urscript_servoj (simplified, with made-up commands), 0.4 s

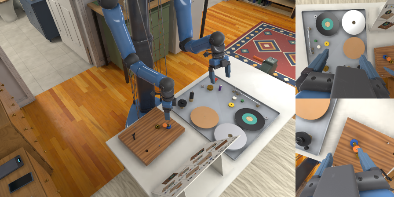R joints -19 18 84 2 -99 -36, 527 -54 130, 4 4 -100, 83 -56 1, 76. L joints 6 10 122 0 -109 0, 524 260 284, 38 4 -92, 10 -99 0, 94. Torso joints 817. Base. Camera 1247 -383 1109, -65 19 -73, 34 94 -6
right: servoj([-0.3345, 0.3072, 1.4649, 0.0273, -1.7204, -0.6367])
right: rq_move(48)
left: servoj([0.0982, 0.1680, 2.1207, -0.0042, -1.8940, 0.0005])
left: rq_move(0)
set_torso([0.817])
set_base([0.000, 0.000, 0.0000])

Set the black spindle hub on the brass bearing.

right: servoj([-0.5633, 0.2541, 1.5530, 0.0125, -1.7509, -0.2450])
set_base([0.000, 0.000, 0.0002])
